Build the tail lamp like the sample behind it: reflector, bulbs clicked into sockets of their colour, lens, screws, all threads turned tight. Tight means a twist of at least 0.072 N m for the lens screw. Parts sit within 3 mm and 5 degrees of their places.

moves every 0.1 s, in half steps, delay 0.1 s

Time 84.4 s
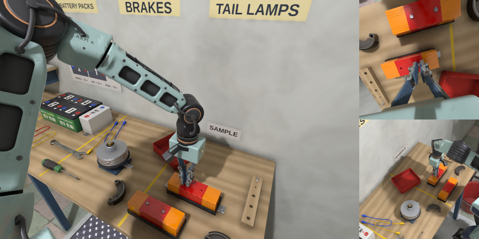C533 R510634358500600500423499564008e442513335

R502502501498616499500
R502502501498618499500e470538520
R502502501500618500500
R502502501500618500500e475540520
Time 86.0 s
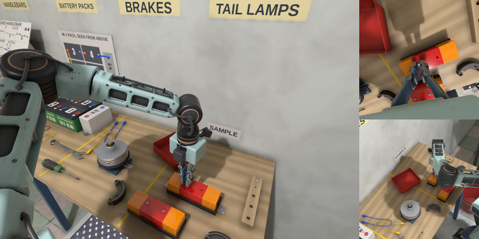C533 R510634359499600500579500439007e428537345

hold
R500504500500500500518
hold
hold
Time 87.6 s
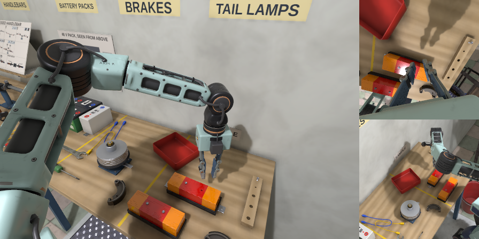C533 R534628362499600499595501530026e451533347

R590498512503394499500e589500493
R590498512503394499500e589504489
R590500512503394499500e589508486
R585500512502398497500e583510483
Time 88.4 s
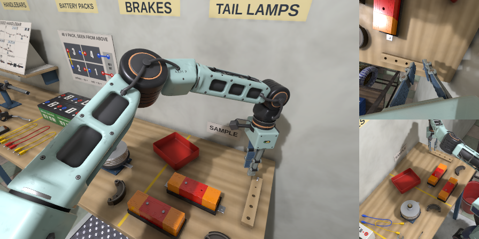C533 R569628367499600500481500598026e488538340

R544514507501446498500
R534520505501460498500
R526522503501472498500
R515518502501482498500
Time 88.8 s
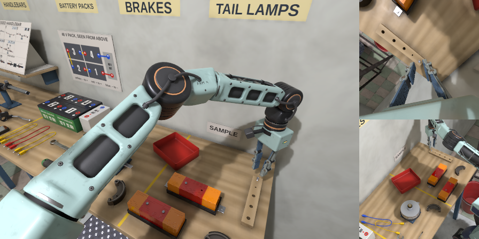C533 R577632368500600499450500587026e497543337

hold
hold
hold
hold
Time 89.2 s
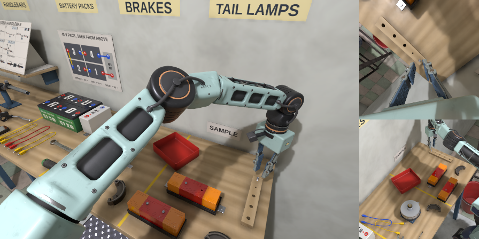C533 R578633368500600500447500585026e498544337

R499516502502500501492
R499530502
R500536500500502500500
R500528500
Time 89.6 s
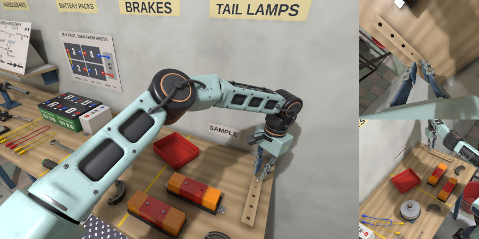C533 R578638369500600500448500585018e498546337

R497524501
R500518500
R500510500
hold
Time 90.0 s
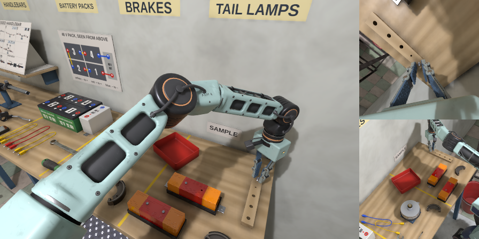C533 R578642369500600500448500585018e499548338

hold
R497500501
hold
R497500501
hold
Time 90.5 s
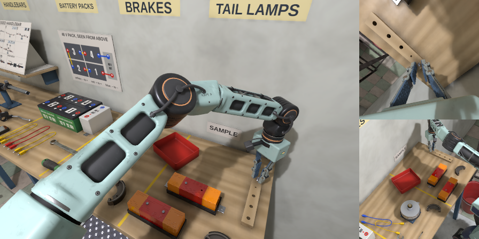C533 R577642369500600500448500585018e498547338

hold
hold
R500500500500500500483
hold
hold
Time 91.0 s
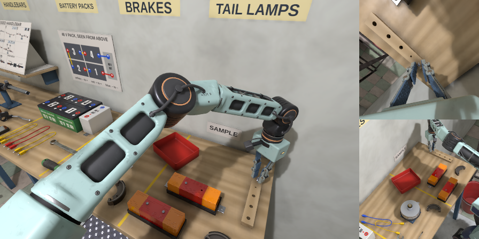C533 R577642369500600500448500585011e498547338

hold
hold
hold
R500490500500498500500
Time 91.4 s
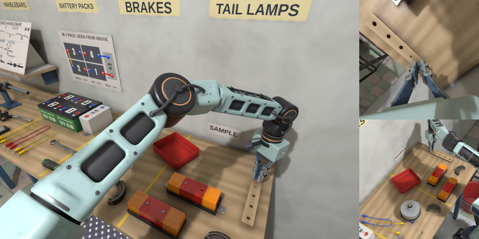C533 R577642369500600500448500585008e498547338

R498472499500496500500
R489454496500484500500e485472503
R476442493500466500500e470456504
R462436490500444500500e459438499
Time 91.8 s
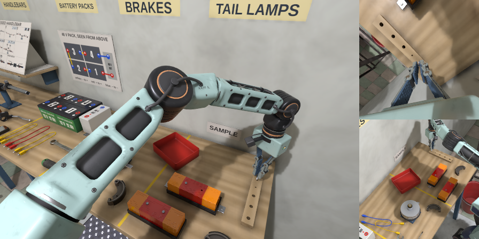C533 R575633368500600501437499578008e494541338

R448432482500424500500e450424495
R438446479500410500500
R434472478498402499500
R431494479497400501500
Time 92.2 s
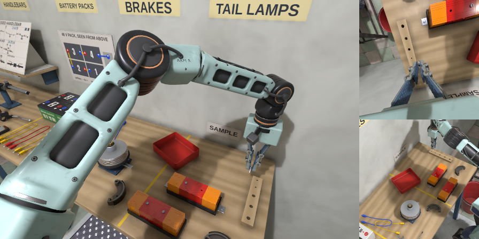C533 R563622364501600501403500526008e483524336

R431500479497398501500e457444482
R432500477500398500500e460446477
R431500479500398500500e464444470
R431500479498398499500e471446465
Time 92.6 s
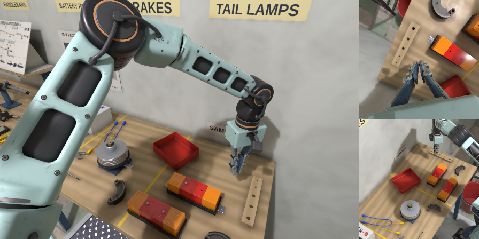C533 R548622359500600501413501451008e475511330

R434500478498400499500e476448461
R436500479500404500500e480454459
R442498481500412500500e485460462
R447500484499422502500e489466466
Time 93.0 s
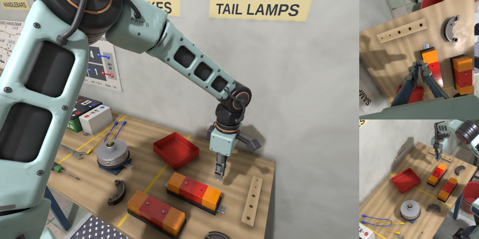C533 R534622355501600501465501406008e470501321

R455502486499432502500e491474472
R464506486500444500500
R469514489500452500500
R476518493500466500500
